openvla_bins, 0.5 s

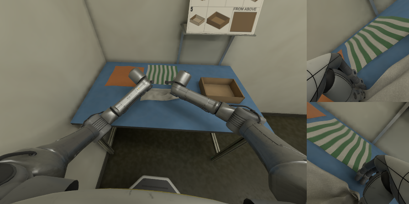R 162 -95 856, 1 60 80, 14 -79 59, 56, tips 13 14 134, 25 87 135, 6 86 135, -11 88 131. L -67 -110 867, 0 60 80, -8 80 -60, 0, tips 17 -40 133, 26 -52 135, 5 -49 134, -11 -51 132. Base. Head 5 50. Camera 1416, 0 -64 -77

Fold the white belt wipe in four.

129 125 127 128 128 128 136 128 129 128 128 128 128 128 128 128 128 128 128 128 128 128 128 128 128 0 128 128 128 128 128 128 128 128 128 128 128 128 128 128 128 128 128
